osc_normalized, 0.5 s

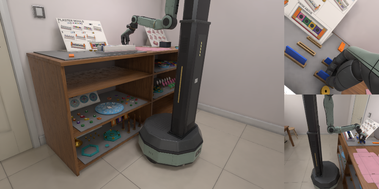R 560 41 931, -1 0 -100, 100 2 -1, 0, tips 20 47 148, 31 65 150, 8 65 150, -13 49 72. Base. Camera -679 1173 1045, 62 -70 -35, -74 -67 2

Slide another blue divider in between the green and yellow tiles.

[-0.017, 0.025, 0.285, 0.000, -0.003, 0.055, 1.00, 0.000, 0.000, 0.000, 0.000, 0.000, 0.000, 0.000, 0.000, 0.000, 0.000, 0.010, -0.024, 0.000, 0.000, 0.000]
